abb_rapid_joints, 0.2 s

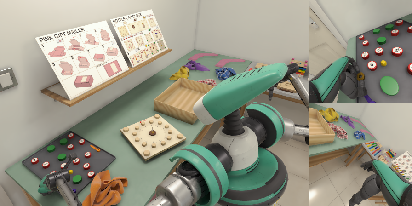R joints 125 138 -66 125 -100 95 -151, 223 -587 207, 1 2 -100, 65 -76 -1, 96, tips 15 -12 123, 21 106 124, 4 106 125, -13 107 122, -28 104 102. L joints 85 94 -80 93 79 -42 40, 541 553 4, 11 -20 -97, -86 -51 1, 16, tips 17 -25 106, 17 -69 107, 6 -43 75, -10 -40 66, -21 -39 60. Torso joints 129. Base. Camera -158 595 824, 64 -54 -55, -64 -77 1
T_ROB_R: MoveAbsJ [124.7,138.4,-66.2,125.1,-100.1,95.5,-150.7], vmax, fine, tool0;
T_ROB_R: g_MoveTo 96.0;
T_ROB_R: Set_thumb [15.0,-12.0,123.1];
T_ROB_R: Set_index [21.1,105.7,124.2];
T_ROB_R: Set_middle [4.0,106.3,125.3];
T_ROB_R: Set_ring [-12.5,106.7,121.6];
T_ROB_R: Set_little [-28.1,104.4,102.2];
T_ROB_L: MoveAbsJ [85.5,94.0,-80.0,92.8,79.0,-41.7,40.1], vmax, fine, tool0;
T_ROB_L: g_MoveTo 16.2;
T_ROB_L: Set_thumb [17.0,-24.9,106.4];
T_ROB_L: Set_index [17.0,-69.3,107.4];
T_ROB_L: Set_middle [6.2,-43.0,74.5];
T_ROB_L: Set_ring [-10.0,-40.0,66.2];
T_ROB_L: Set_little [-20.9,-39.4,59.7];
Set_torso [129.4];
Set_base [0.0,0.0,0.0];

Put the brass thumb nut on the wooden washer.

T_ROB_R: Set_thumb [14.9,-12.0,123.1];
T_ROB_L: MoveAbsJ [85.4,94.0,-80.0,92.7,79.1,-41.7,40.0], vmax, fine, tool0;
T_ROB_L: g_MoveTo 11.6;
T_ROB_L: Set_thumb [17.5,-27.5,106.4];
T_ROB_L: Set_index [17.1,-64.5,107.4];
T_ROB_L: Set_middle [6.2,-43.1,74.6];
T_ROB_L: Set_ring [-9.8,-40.1,66.6];
T_ROB_L: Set_little [-20.6,-39.4,59.9];
